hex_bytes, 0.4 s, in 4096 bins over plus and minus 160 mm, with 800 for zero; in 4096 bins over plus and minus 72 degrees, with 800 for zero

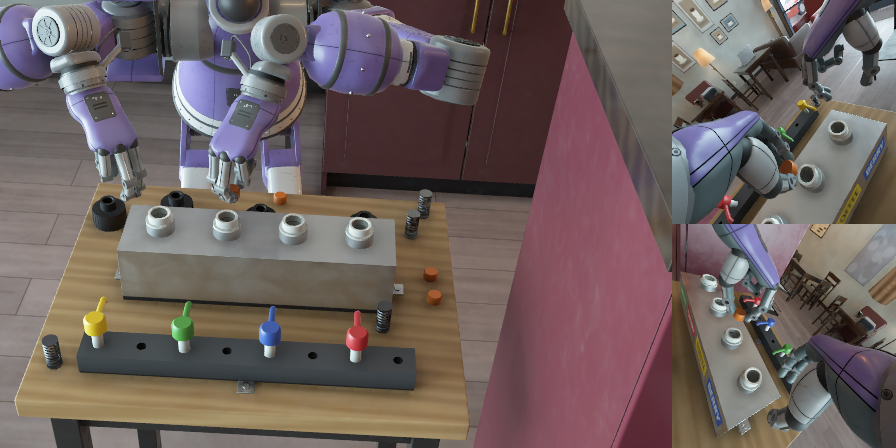R -269 781 1052, 0 100 0, 56 0 -83, 46, tips 15 16 124, 24 77 125, 6 77 125, -10 40 66. L -107 783 1047, 0 100 -1, 44 1 90, 15, tips 15 -31 124, 24 -62 125, 6 -60 125, -10 -42 56. Base. Camera 1789, 3 63 78, 100 -5 0

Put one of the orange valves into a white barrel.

8008008008008008008678008008008008008008008008008008008008607ED8207FB806808FFA800800800800800800800800800800800800800800800
